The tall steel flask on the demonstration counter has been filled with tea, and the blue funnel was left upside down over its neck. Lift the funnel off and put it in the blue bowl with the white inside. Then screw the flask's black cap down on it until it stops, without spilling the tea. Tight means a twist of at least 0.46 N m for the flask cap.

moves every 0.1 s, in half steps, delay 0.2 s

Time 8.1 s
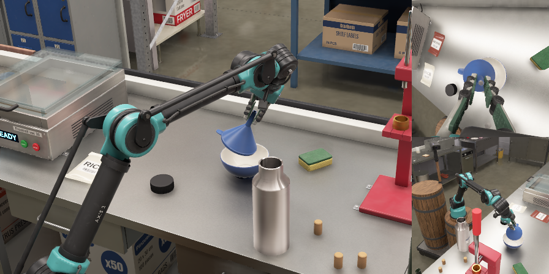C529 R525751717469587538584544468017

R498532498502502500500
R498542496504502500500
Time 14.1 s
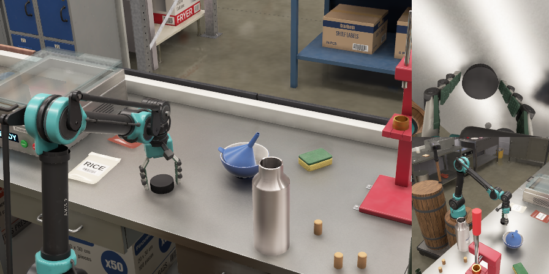C529 R451801704500600500597500526090

hold
hold
hold
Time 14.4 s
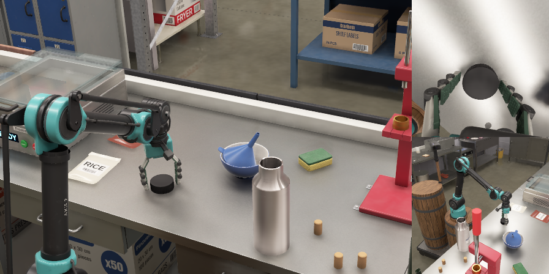C529 R451801704500600500597500526087

hold
hold
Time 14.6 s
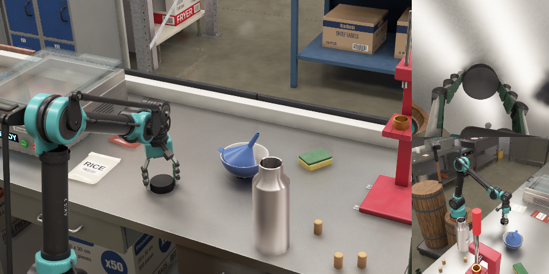C529 R451800704500600500597500526072

hold
hold
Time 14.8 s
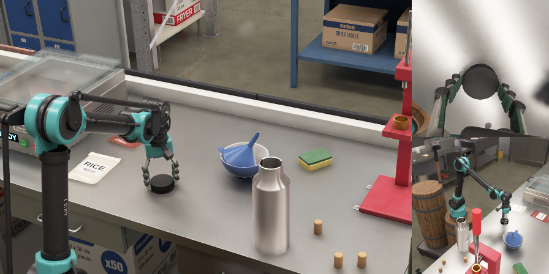C529 R451801704500600500597500526072

R500472498500492500500
R504446494500486500500
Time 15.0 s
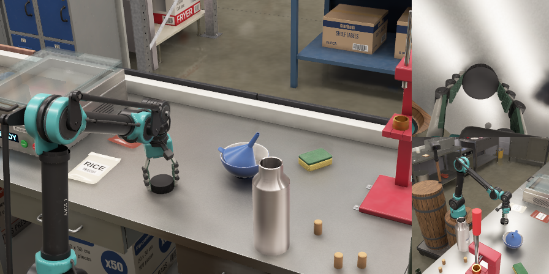C529 R451800704500600500597500526072

R515428481500480500500
R530418468500474500500
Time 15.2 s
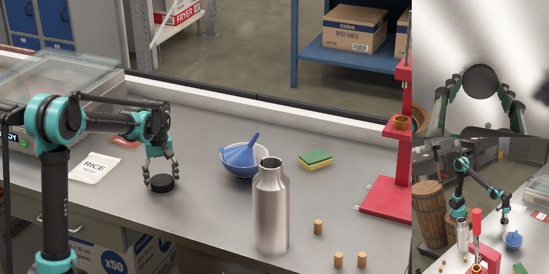C529 R452797704500600500595500530072

R543420455500472500500
R552428443500472498500
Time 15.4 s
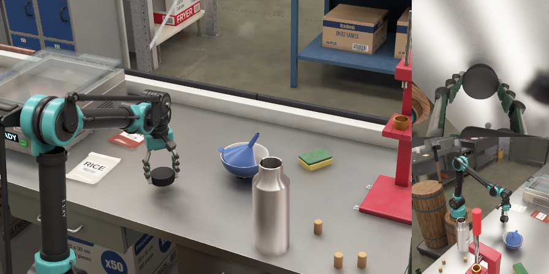C529 R454788702500600500593500538072

R556432439500472498500
R558432440500472498500
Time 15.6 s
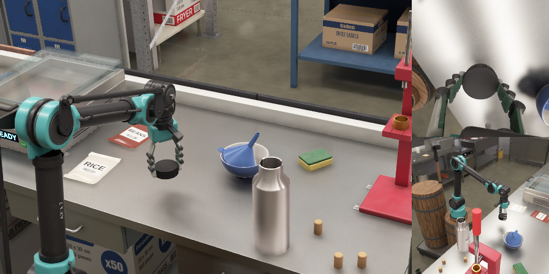C529 R459780696499600500588501548072

R558432440500472498500
R556434439498472500500
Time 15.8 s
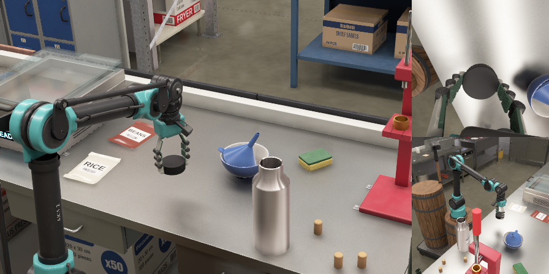C529 R466773690500600500582500557072

R556434439498474500500
R556432441500474498500
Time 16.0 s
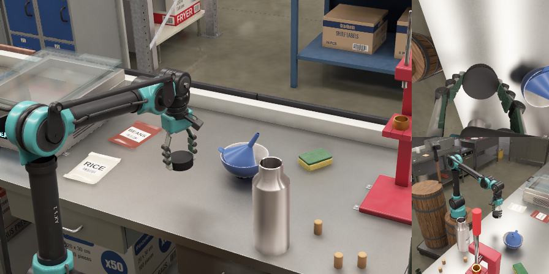C529 R472765683500600501575500566072

R556432441500472498500
R554434439498472498500
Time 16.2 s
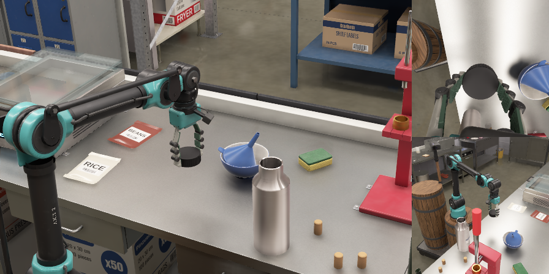C529 R479758677499600500568500573072

R556434439498474498500
R556432441500474498500
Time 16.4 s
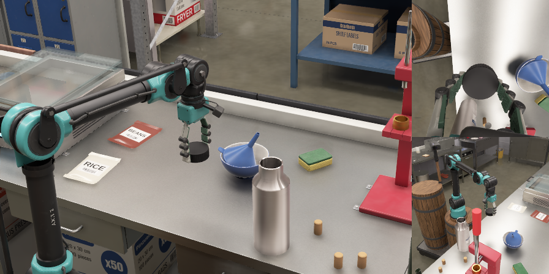C529 R485751670499600500560500580072

R556434441500472498500
R556438439498472498500
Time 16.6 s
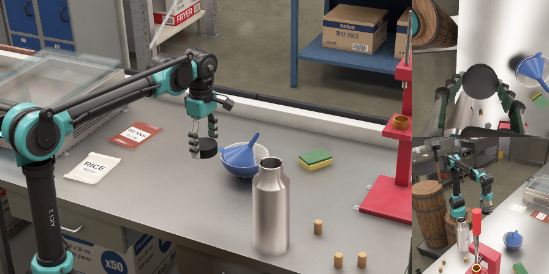C529 R491743664500600500552500586072

R560444436498472500500
R564450432498472500500
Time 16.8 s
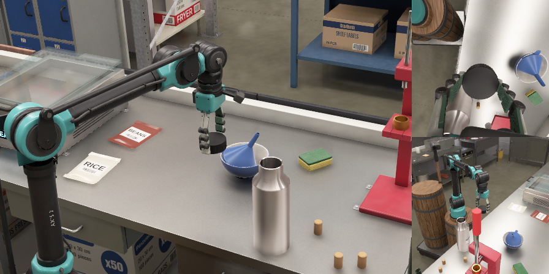C529 R498736657500600501542499591072

R567462430500472498500
R569472428500470498500
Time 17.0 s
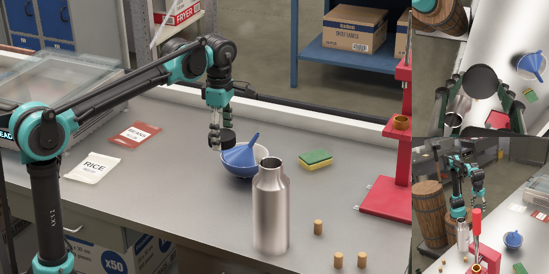C529 R505731650499600500532500595072

R569484428498472498500
R564492432498476498500
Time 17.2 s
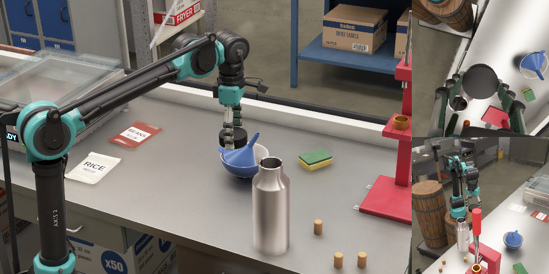C529 R512727642500600501521499598072

R549498449498480498500
R532500466498486500500
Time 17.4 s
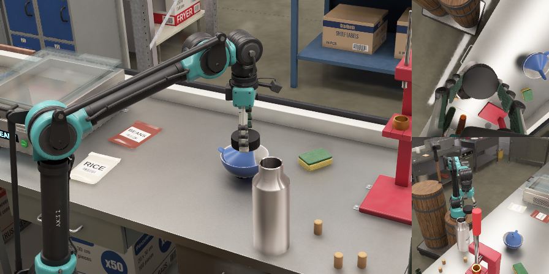C529 R520726634500600501510500599072

R513500483
hold
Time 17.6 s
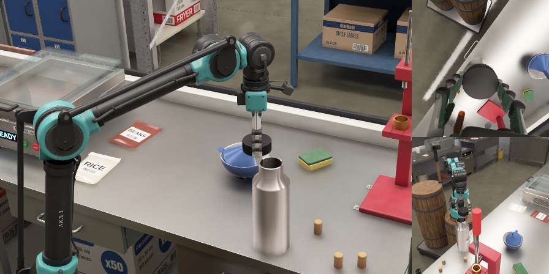C529 R525726629500600500503500600072

R498498500500500498500
hold
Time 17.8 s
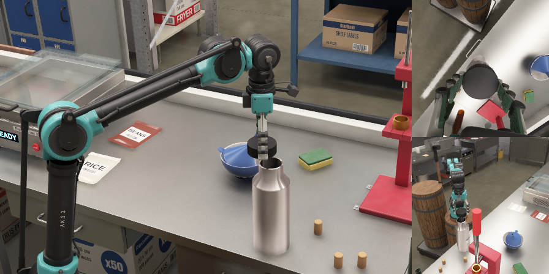C529 R526726628499600500502500600072

R500498498
R516506499
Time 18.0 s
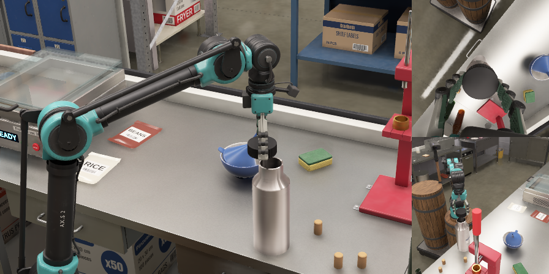C529 R527726628500600500502500600072

R530516498
R524526498
